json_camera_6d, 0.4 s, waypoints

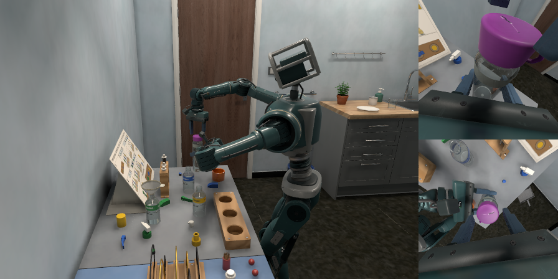R -63 -33 1608, -1 95 33, -86 -17 48, 63. L -69 75 1654, -52 21 83, 81 -20 55, 54. Base. Camera 753, 1 -94 -33
{"right": {"position": [-0.063, -0.033, 1.608], "rotation": [-0.508, 0.274, -0.817, -0.861, -0.175, 0.477], "gripper": 0.063}, "left": {"position": [-0.069, 0.075, 1.654], "rotation": [-0.278, -0.958, 0.066, 0.808, -0.196, 0.555], "gripper": 0.054}, "base": [0.000, 0.000, 0.000]}

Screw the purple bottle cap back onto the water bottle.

{"right": {"position": [-0.063, -0.033, 1.608], "rotation": [0.316, 0.309, -0.897, -0.949, 0.098, -0.300], "gripper": 0.063}, "left": {"position": [-0.069, 0.075, 1.654], "rotation": [-0.282, -0.957, 0.070, 0.807, -0.197, 0.557], "gripper": 0.045}, "base": [0.000, 0.000, 0.000]}
